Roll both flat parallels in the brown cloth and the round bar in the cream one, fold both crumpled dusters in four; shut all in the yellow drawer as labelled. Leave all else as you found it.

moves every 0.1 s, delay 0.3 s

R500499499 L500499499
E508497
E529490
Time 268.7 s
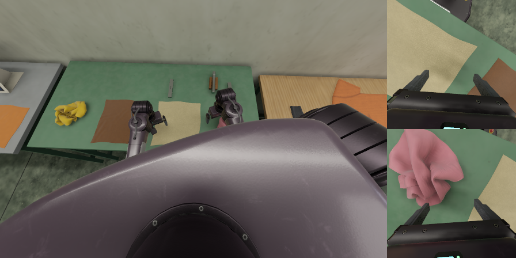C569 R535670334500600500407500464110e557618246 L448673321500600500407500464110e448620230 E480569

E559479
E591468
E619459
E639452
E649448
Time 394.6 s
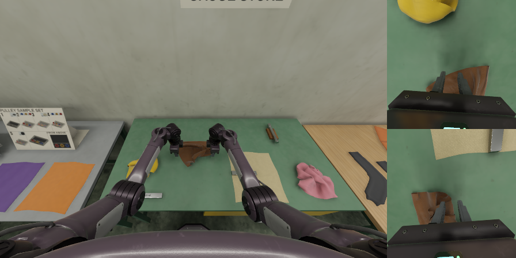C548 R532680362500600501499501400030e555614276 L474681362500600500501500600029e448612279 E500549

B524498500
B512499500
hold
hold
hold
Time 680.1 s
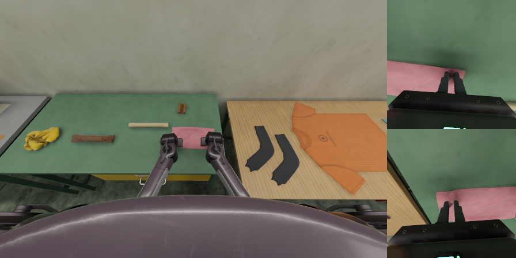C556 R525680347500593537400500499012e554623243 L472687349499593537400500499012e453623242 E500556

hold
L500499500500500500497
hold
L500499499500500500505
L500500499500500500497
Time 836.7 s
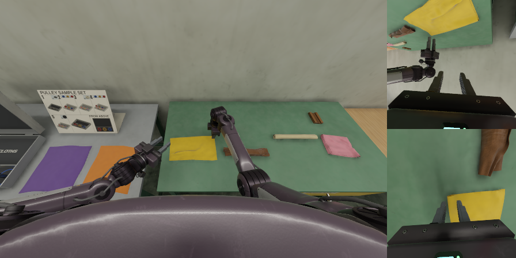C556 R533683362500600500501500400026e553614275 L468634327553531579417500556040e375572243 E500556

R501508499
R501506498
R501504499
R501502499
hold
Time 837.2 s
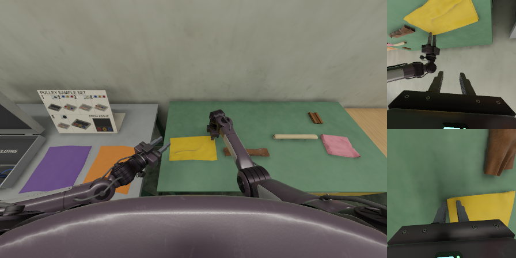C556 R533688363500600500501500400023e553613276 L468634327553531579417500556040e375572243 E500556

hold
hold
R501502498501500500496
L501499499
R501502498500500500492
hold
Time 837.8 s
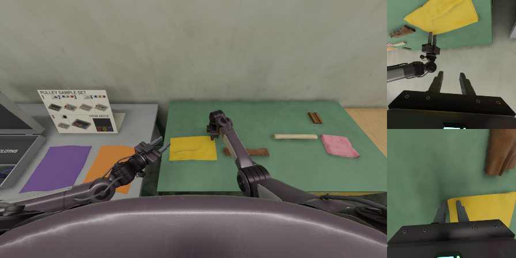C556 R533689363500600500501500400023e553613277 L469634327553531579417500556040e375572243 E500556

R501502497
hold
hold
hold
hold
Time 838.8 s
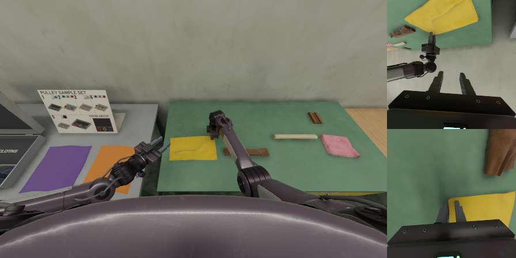C556 R533689363500600500501500400011e553613277 L468634327553531579417500556040e375572243 E500556

hold
hold
R501502498500499500497
hold
R501502497500500500504
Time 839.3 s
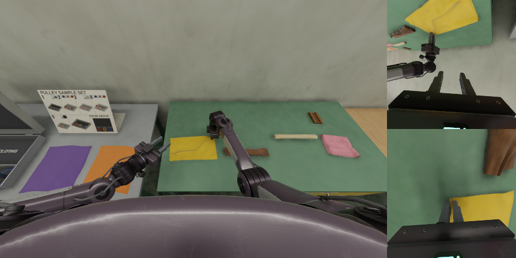C556 R533688362500600501501501400003e554614276 L468634327553531579417500556040e375572243 E500556

R501502497500500500497
hold
R501502496
hold
hold
R501500497
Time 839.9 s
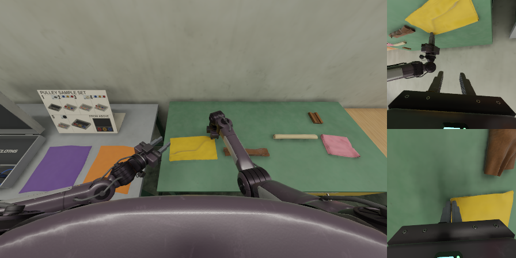C556 R533688362500600501501501400002e554614275 L468634327553531579417500556040e375572243 E500556

R501497496
R500491496
R500485497
R500480497
R499479498
R499486499
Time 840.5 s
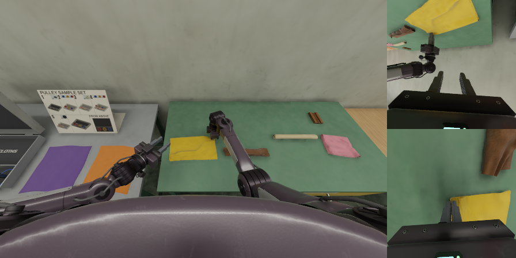C556 R533686361500600501501501400002e554615273 L468634327553531579417500556040e375572243 E500556

hold
R501499499
hold
hold
hold
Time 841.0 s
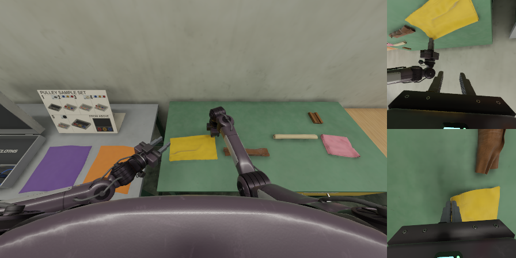C556 R532679360500600500501500400002e553615272 L468634327553531579417500556040e375572243 E500556

Re503497506
hold
Re505495510
Re506494513
Re506494513
R501499499e505493513
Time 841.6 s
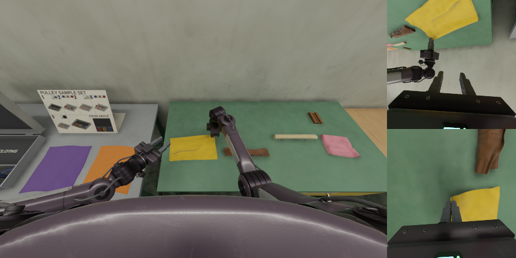C556 R532679361501600501501501400002e555615274 L468634327553531579417500556040e375572243 E500556

Re506492513
Re507491515
Re508490516
Re508488516
Re509487516
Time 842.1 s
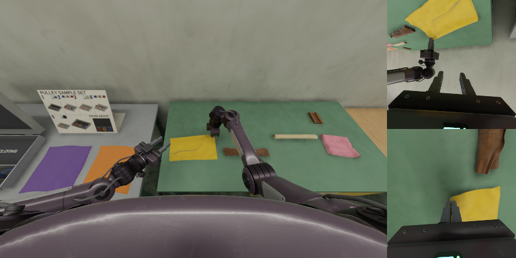C556 R532679360501600501501501400002e559611280 L468634327553531579417500556040e375572243 E500556

Re509487517
Re509486517
Re509485516
Re508485516
Re508485515
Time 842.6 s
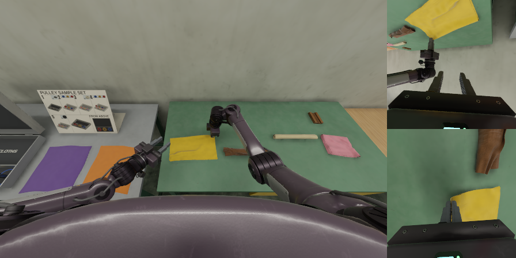C556 R532679360501600500501500400002e564605288 L468634327553531579417500556040e375572243 E500556

Re507484514
Re506484514
Re505484513
Re504484513
Re504484512
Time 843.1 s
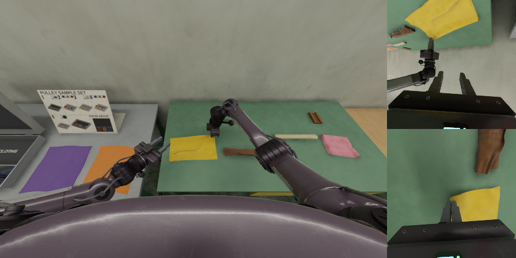C556 R532679360501600500501500400002e569598295 L468634327553531579417500556040e375572243 E500556

R501499499e502484512
Re501484511
Re501484511
R500498499e501484509
R498490497503502502500e512491502
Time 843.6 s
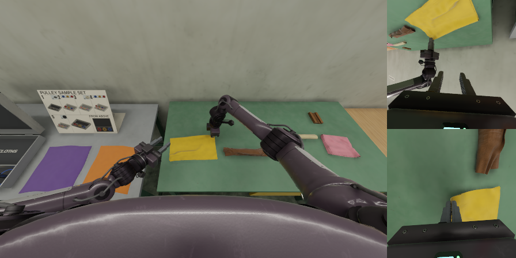C556 R532679360500600500501500400002e572589301 L468634327553531579417500556040e375572243 E500556

R495481494506503504500e525498494
R494478492508504505500
R494477493508504505500
R493476495508504506500
R493477495508505505500
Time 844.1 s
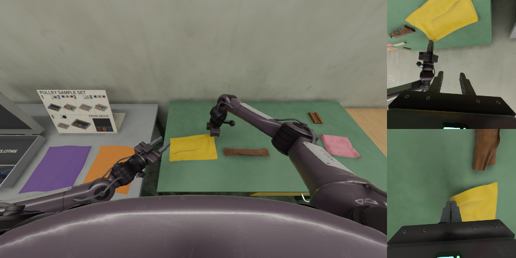C556 R530671358495599510496510401002e582586300 L468634327553531579417500556040e375572243 E500556

R494477496509505505500
R494476497509504505500
R494476496509504506500
R494477497509505506500
R494477497506507507500 L501499498
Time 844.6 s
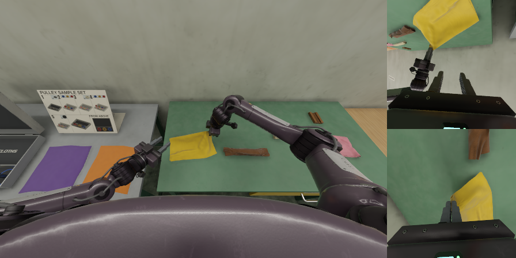C556 R525658357487595527486525404002e594586294 L468634327553531579417500556040e375572243 E500556

R494477496501508508500 L501499498
R493476497499508509500 L500499497501500499500
R493475497499508510500 L500498496
R493475496499509510500 L501498496
R493474496499509510500 L501497495501500500500
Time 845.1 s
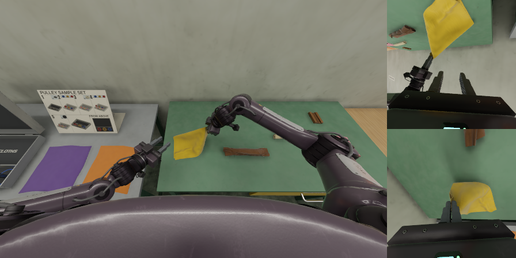C556 R521645355477591535468527409002e600585290 L468634326554530579417500556040e375572243 E500556

R493474496498509510500 L501497494
R494475497498509510500 L501497494501500499500
R494476498499509510500 L501498495502500499500
R494477498499509510500 L501498495
R495478498499510510500 L501498495501500499500
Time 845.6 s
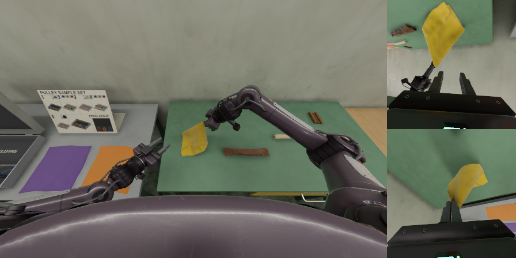C556 R518631354467587537449516416002e602585289 L468632324554528579417500556040e375571242 E500556

R495479498499510510500 L500497495
R496481499499509510500e505498496 L500497495501500500500
R497483499498509510500e505498496 L501498496
R498485498496509510500 L501499497501500499500
R499486498493509509500 L501498498
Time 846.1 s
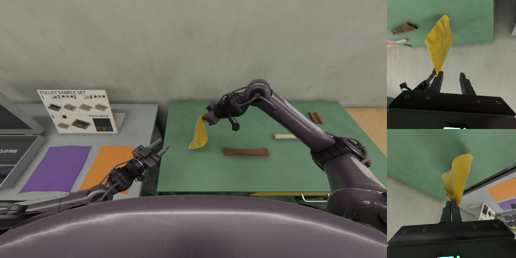C556 R515621354459581542434505425002e604584287 L468632322554526580417500556040e374570241 E500556

R498486498492509508500e499493506 L501498498
R498487498491509508500e501488508 L501498498501500500500
R499487498490510509500e501491506 L501498497
R499487498490510510500e502491504 L502498497501500499500
R499487498490510509500e503489504 L502498497
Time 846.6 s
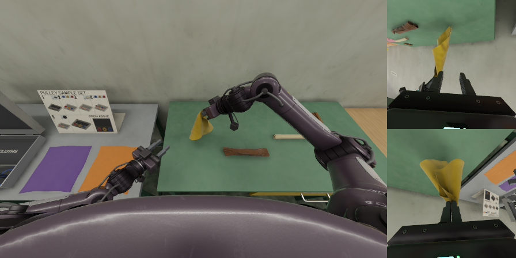C556 R513614353453579539422484439002e605582288 L468631322555525580417500556040e375571241 E500556

R499487498490510509500e502492503 L502498497
R499488498489511510500e502493502 L502498497501500500500
R499488498489511510500e504491501
R499488498490510510500e503494500 L502498498
R499488498490510510500 L502498498501500499500
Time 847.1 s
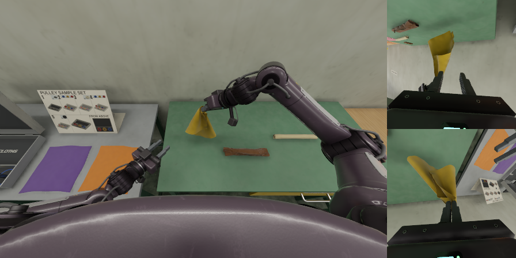C556 R512606353445577533417456464002e607577290 L469630320555523580417500556040e375571241 E500556

R499489498490510509500 L502498497
R499490498491510508500 L502498498
R499490499491509508500 L502498498
R499491498492509508500 L502498498501500500500
R499491498492508508500 L502499498
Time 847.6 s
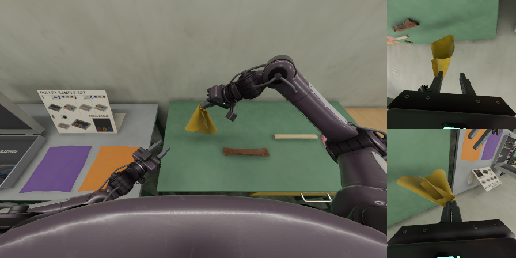C556 R511601352439573530422438490002e608576289 L470630320555522581417500556040e375572241 E500556

R500492499493507507500 L502499498
R500493499494507506500
R499494498494506506500 L501499498
R499495499495505505500 L501499498501500499500
R500496499496504503500
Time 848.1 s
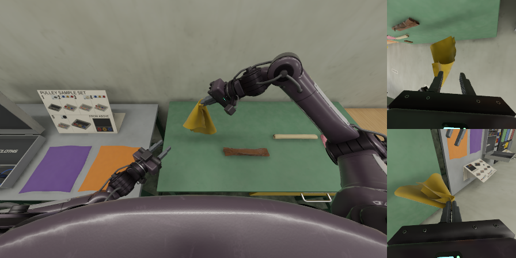C556 R511597352434569530430429509002e608577288 L471629320555521581417500556040e375572240 E500556

R500497498498503502500 L501499499
R500498498499502502500
R501499499
hold
hold
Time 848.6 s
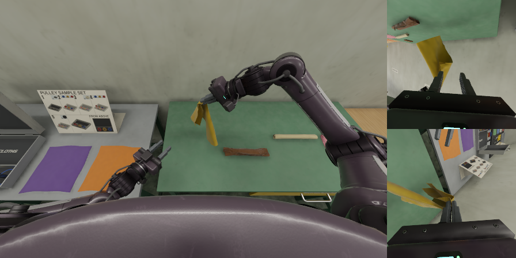C556 R510595352432567530435426518002e609578287 L471629320555520581417500556040e375573240 E500556

hold
hold
hold
hold
hold
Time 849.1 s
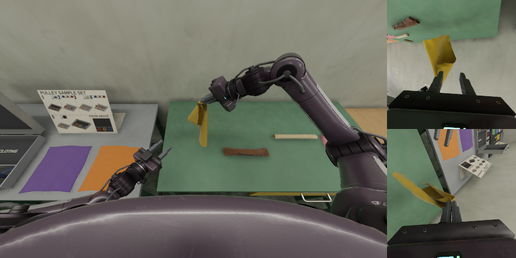C556 R510595353432567530436426518002e609578287 L471629320555520581417500556040e375573240 E500556

hold
hold
hold
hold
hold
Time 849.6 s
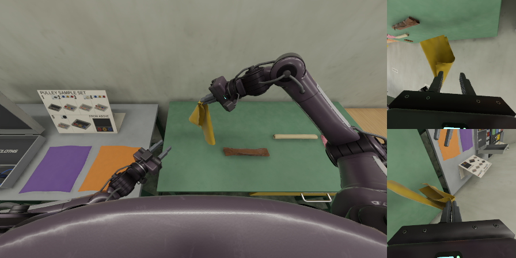C556 R510595353432567530436426518002e609578287 L471629320555520581417500556040e375573240 E500556

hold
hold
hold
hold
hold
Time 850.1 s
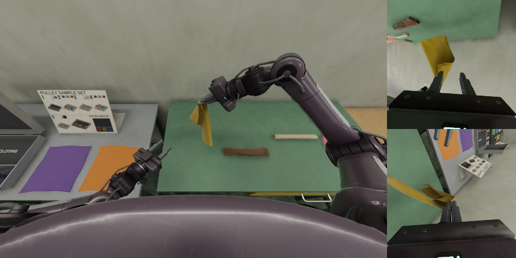C556 R510595353432567530436426518002e609578287 L471629320555520581417500556040e375573240 E500556

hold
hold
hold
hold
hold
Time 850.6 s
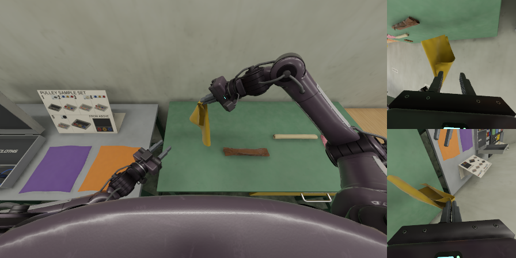C556 R510595353432567530436426518002e609578287 L471629320555520581417500556040e375573240 E500556

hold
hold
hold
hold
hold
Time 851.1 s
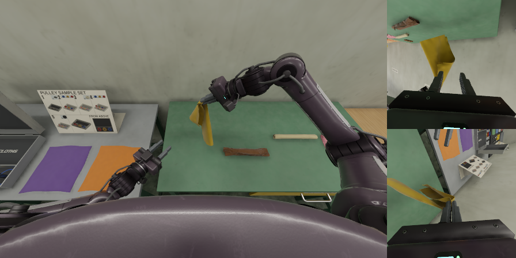C556 R510595353432567530436426518002e609578287 L471629320555520581417500556040e375573240 E500556

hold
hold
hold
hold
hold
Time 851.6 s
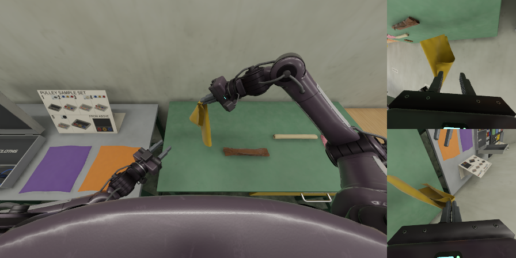C556 R510595353432567530436426518002e609578287 L471629320555520581417500556040e375573240 E500556

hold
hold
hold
R501499499502504500500 L504499501500498500500
R501499500504507500500 L508498503500496500500
R501499501505508501500 L510498503500495500500
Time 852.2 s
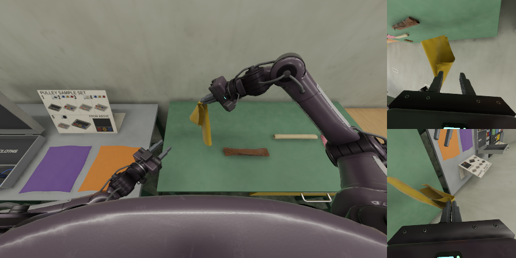C556 R510595353432567531436426519002e609578287 L471629320555520581417500556040e375573240 E500556

R501500501506509501500 L510498504500495500500e506516505
R501500501506509501500 L510498504500496500500
R500500501505509501500 L509498505500496500500
R500499501505509501500 L509499505500495500500
R500499500506509501500 L509498505500495500500
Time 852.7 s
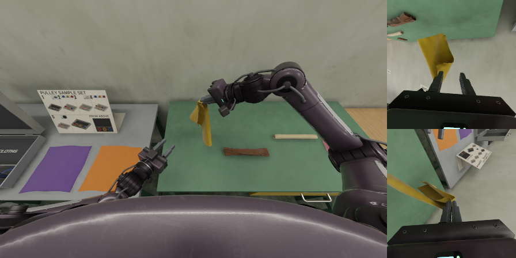C556 R510595354438562548440423521002e611580283 L476628323548520585413500549040e378581242 E500556

R500499500506509500500 L509498504500496500500
R500498501505509500500 L509498504500496500500
R500498501503510501500 L510499504500496500500
R499500500501511501500 L510499505500496501500
R498500500500512501500 L510498505500496500500
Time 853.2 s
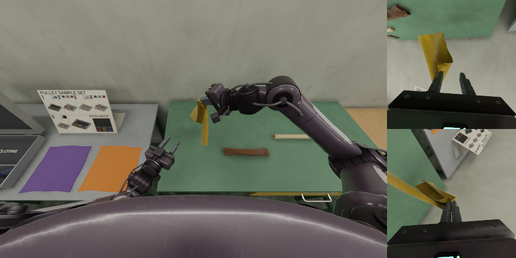C556 R510595355446557562444421523002e611583281 L480628326541520589409500542040e384591243 E500556

R498499500500513501500e479519506 L510498505500496500500
R497499500500513501500e463539501 L510499506500496500500
R497499500500514501500e453545497 L510498506500497500500
R498499500500515501500e453538496 L510498506500497500500
R497499500501515501500e459527495 L510498506500496500500
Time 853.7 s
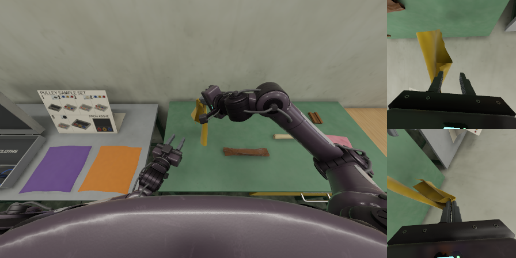C556 R509595356460555573452419535002e601593282 L486628329534521592406500535040e392600244 E500556

R497500499500514501500 L510499505500496500500
R498499498500513501500e477511498 L510498505501497500500
R498499499500511500500 L510498505501497500500
R498499498500510500500e496498505 L509499505500497500503
R498498499501509501500 L509499504500497500500
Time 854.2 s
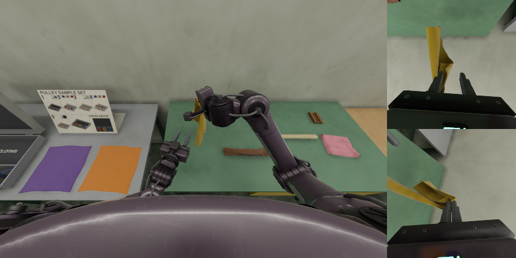C556 R508595356480554581465418546002e580608280 L492627333528520594404500529040e401608245 E500556

R499499499501507501500 L508499503500497500500
R500499499500505500500 L507499503500497500500
R499499498499503501500e500501501 L506499503500497500500
Re504500501 L505499501500497500500
R500499498501500500500 L504500500
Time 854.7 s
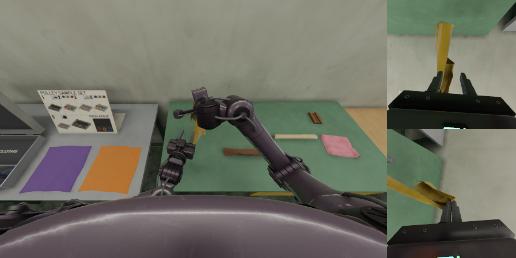C556 R507595356493554584473418551002e578607282 L496627337522520595403500522043e410613246 E500556

L502500500500499500500
hold
hold
hold
hold
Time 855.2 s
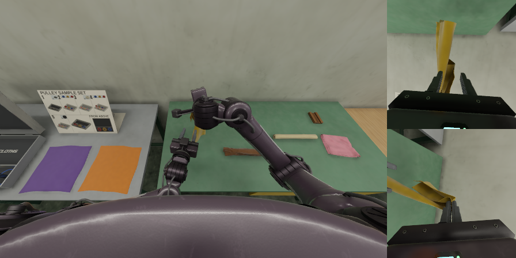C556 R507595356493554584473418551002e580606283 L497627337519520596402500520043e414615247 E500556

hold
L500499498
hold
hold
hold
hold
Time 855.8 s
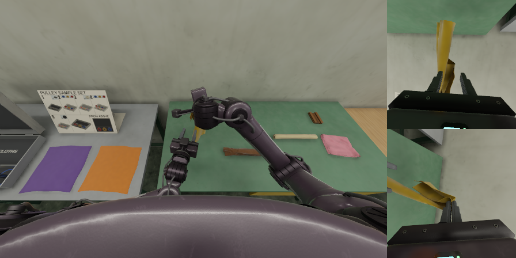C556 R507595356493554584473418551002e580606283 L497627337519520596402500520043e414615246 E500556

hold
hold
hold
hold
R501500499 L499500498
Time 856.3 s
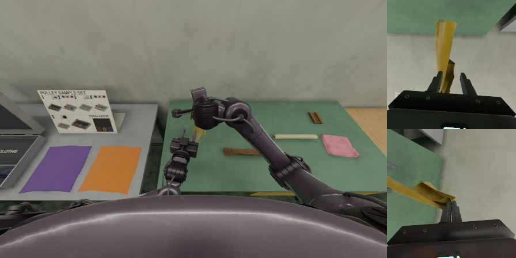C556 R507595356493554584473418551002e580606283 L497627337519520596402500520043e414615246 E500556

R507501499499500500500 L496501495500501500500
R514503500499499500500 L494503492500502500500
R515504499499498500500e516503486 L492505492500502500500
R514504500499497501500 L492505492500502500500
R512505500 L492505492
R510505500500498500500 L492506493500502500500
R508506500499497500500 L492507494
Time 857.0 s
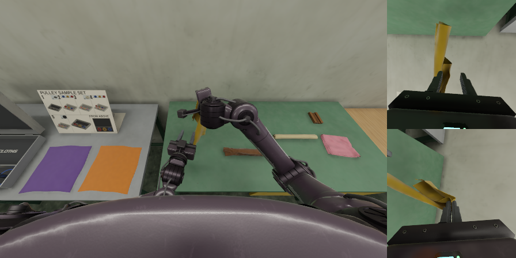C556 R512597357491556583472419552002e585608276 L494628335522521595403500522043e408613245 E500556

R505506500499497500500e504505488 L491508495500502500500
R503506499499498500500e504503490 L491508495
R501507499499498500500e504501493 L492507496500501500500
R500508500499497501500 L492508496500501500500
R498509500499497501500 L491510497500502501500
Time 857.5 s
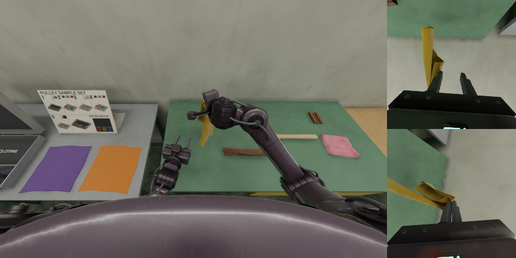C556 R516601357486557581470420551002e588610271 L489633331525521594403500526043e402609243 E500556

R495510500499497500500 L491511497
R492510499499497500500e502499501 L490512498500501500500
R490511499499497500500e500501499 L490512498499501500500
R489511499499497500500e500500501 L491512497499501500500
R490510499499497501500e501497503 L493510497500501500500
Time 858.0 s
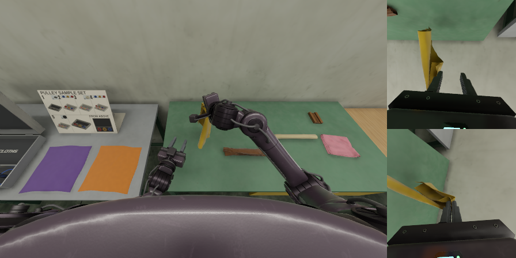C556 R514606358482559579467421551002e591609269 L484639330528521594404500528043e397605242 E500556

R490509499499497501500 L494508498500501500500
R490508499499497500500 L496507499
R491507499499497500500 L497506499
R490508499499497500500 L497505499499500500500
R489507499500497500500 L497505499
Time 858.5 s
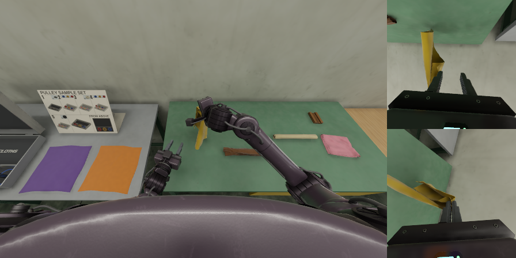C556 R508612358477560577465422551002e591608271 L480644330529522593405500530043e395603241 E500556

R489506499500496500500 L497505499
R490506499500496501500 L497505499500500501500
R489506499500497501500 L497504500
R489506499500497500500 L498504500
R488506499499497500500 L498503500
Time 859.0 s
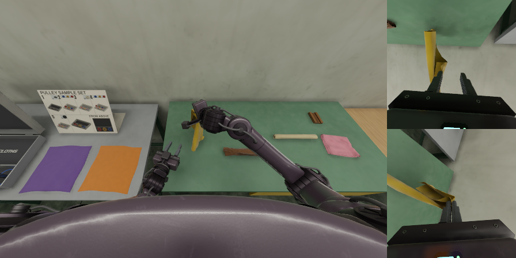C556 R503616358472561575462422549002e591608273 L479647330529523593405500530043e394602241 E500556

R488505499499497500500e495498507 L498502500e499498505
R487505499500497500500e496497508 L499502500499500500500e499498505
R487504500500497500500e494500506 L499502500
R487504499500497501500 L500501500
R488503498500497500500 L500500500
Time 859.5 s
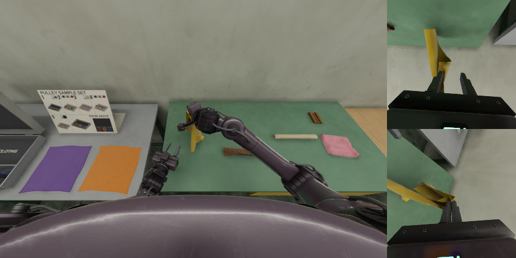C556 R495620359468561572459422547002e589607276 L477650330529524593405500530043e394602242 E500556

R493502498 L500500500
hold
R501499499
hold
L501499499
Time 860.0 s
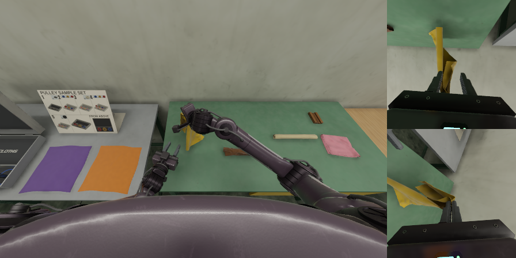C556 R490622358465561571457422546002e586607278 L477650331529524593405500530043e394602242 E500556

hold
hold
hold
hold
hold
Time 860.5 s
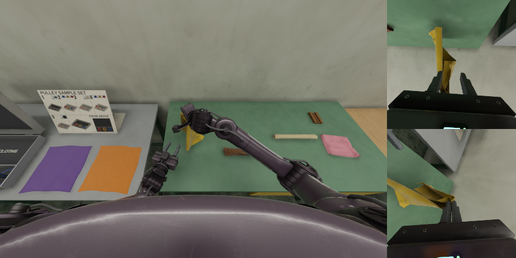C556 R490621359465561571457422546002e586607278 L477650331529524593405500530043e394602242 E500556

hold
hold
hold
hold
hold
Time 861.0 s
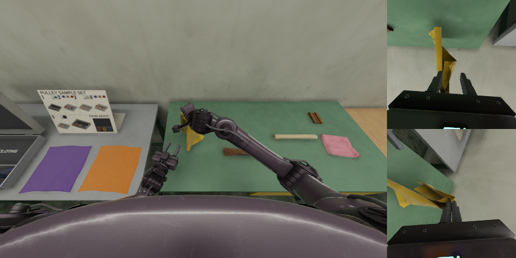C556 R490621359465561571457422546002e586607278 L477650331529524593405500530043e394602242 E500556

hold
hold
hold
hold
hold
